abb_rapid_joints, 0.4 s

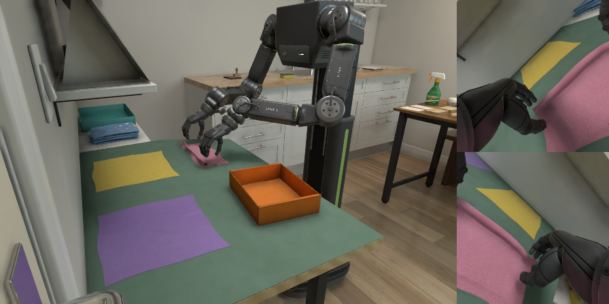R joints 13 16 -35 96 -9 -60 42, 534 -108 46, 17 0 -99, 99 0 17, 35, tips 13 15 104, 18 63 105, 3 63 105, -11 64 102, -23 65 92. L joints 17 19 -42 95 -8 -61 48, 534 95 45, 17 0 -99, -99 0 -17, 36, tips 13 -15 105, 17 -64 105, 4 -64 105, -10 -63 102, -23 -65 92. Torso joints 800. Base. Camera 876 1014 435, -38 -85 -37, -91 41 -1
T_ROB_R: MoveAbsJ [13.2,16.4,-34.9,96.1,-8.6,-60.0,41.9], vmax, fine, tool0;
T_ROB_R: g_MoveTo 35.5;
T_ROB_R: Set_thumb [12.7,15.1,104.3];
T_ROB_R: Set_index [17.7,63.2,105.4];
T_ROB_R: Set_middle [3.2,63.2,105.4];
T_ROB_R: Set_ring [-10.9,63.9,101.9];
T_ROB_R: Set_little [-23.2,65.3,91.6];
T_ROB_L: MoveAbsJ [17.2,18.9,-41.7,95.0,-7.6,-61.2,48.4], vmax, fine, tool0;
T_ROB_L: g_MoveTo 35.8;
T_ROB_L: Set_thumb [13.0,-15.2,104.6];
T_ROB_L: Set_index [17.4,-63.6,105.3];
T_ROB_L: Set_middle [3.7,-63.5,104.9];
T_ROB_L: Set_ring [-10.5,-63.3,102.4];
T_ROB_L: Set_little [-23.5,-65.3,91.9];
Set_torso [799.8];
Set_base [0.0,0.0,0.0];

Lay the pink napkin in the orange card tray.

T_ROB_R: MoveAbsJ [16.1,14.7,-35.2,93.8,-4.9,-64.0,39.7], vmax, fine, tool0;
T_ROB_R: g_MoveTo 35.4;
T_ROB_R: Set_thumb [13.0,14.6,104.6];
T_ROB_R: Set_index [17.8,63.9,105.5];
T_ROB_R: Set_middle [3.2,63.1,105.4];
T_ROB_R: Set_ring [-10.9,64.0,101.9];
T_ROB_R: Set_little [-23.1,65.0,91.4];
T_ROB_L: MoveAbsJ [19.6,16.8,-42.2,92.9,-4.5,-64.9,46.4], vmax, fine, tool0;
T_ROB_L: g_MoveTo 35.7;
T_ROB_L: Set_thumb [13.0,-15.3,104.0];
T_ROB_L: Set_index [17.3,-63.5,105.3];
T_ROB_L: Set_middle [3.7,-63.6,104.8];
T_ROB_L: Set_ring [-11.3,-63.4,103.0];
Set_base [0.0,0.1,0.0];
